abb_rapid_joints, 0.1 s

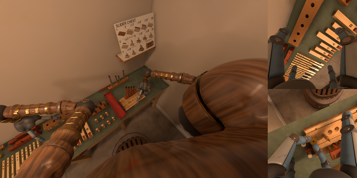R joints 73 63 -113 102 69 -75 0, 537 -347 841, -11 15 -98, 81 58 0, 15, tips 0 -18 177, 129 0 171, -4 17 176, -126 0 172. L joints -21 50 84 107 -53 -105 12, 536 540 980, 0 0 -100, 0 -100 0, 195, tips 0 110 179, 110 0 179, 0 -110 179, -110 0 179. Torso joints 483. Base. Head -25 56. Camera 102 -33 1715, 50 -23 -83, -42 -91 0
T_ROB_R: MoveAbsJ [73.0,63.2,-112.8,101.6,69.1,-75.3,0.0], vmax, fine, tool0;
T_ROB_R: g_MoveTo 15.5;
T_ROB_R: Set_thumb [0.0,-18.0,177.0];
T_ROB_R: Set_index [129.3,-0.1,170.9];
T_ROB_R: Set_middle [-3.7,17.0,175.9];
T_ROB_R: Set_ring [-126.1,-0.1,172.4];
T_ROB_L: MoveAbsJ [-21.4,50.4,84.0,107.3,-52.5,-105.5,11.6], vmax, fine, tool0;
T_ROB_L: g_MoveTo 195.4;
T_ROB_L: Set_thumb [0.0,109.7,178.8];
T_ROB_L: Set_index [109.8,0.0,178.8];
T_ROB_L: Set_middle [0.0,-109.8,178.8];
T_ROB_L: Set_ring [-109.8,0.0,178.8];
Set_torso [482.8];
Set_base [0.0,0.0,0.0];
Set_head [-25.1,56.2];

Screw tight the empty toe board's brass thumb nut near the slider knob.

T_ROB_R: MoveAbsJ [73.6,62.7,-112.8,102.4,68.5,-74.8,5.1], vmax, fine, tool0;
T_ROB_R: g_MoveTo 0.8;
T_ROB_R: Set_thumb [-1.0,8.9,158.0];
T_ROB_R: Set_index [128.3,-0.1,170.9];
T_ROB_R: Set_middle [3.1,-19.8,147.9];
T_ROB_R: Set_ring [-122.1,-0.1,174.4];
T_ROB_L: MoveAbsJ [-21.4,50.3,84.1,107.2,-52.4,-105.4,11.6], vmax, fine, tool0;
Set_torso [484.0];
Set_base [0.1,0.1,0.0];
Set_head [-25.0,56.2];
